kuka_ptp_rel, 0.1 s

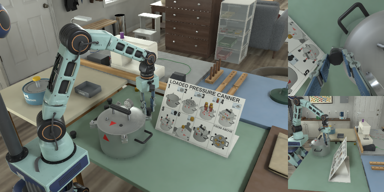R joints 34 20 14 103 -6 57 -81, 461 -179 959, 0 0 -100, -90 44 0, 34. Torso joints 299. Base. Camera -410 -775 1692, 69 49 -53, 56 -83 -4

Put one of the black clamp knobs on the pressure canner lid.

PTP_REL {A1 -1.73, A2 -0.07, A3 -2.11, A4 -0.05, A5 0.87, A6 0.00, A7 10.72}
GRIP(23.8)
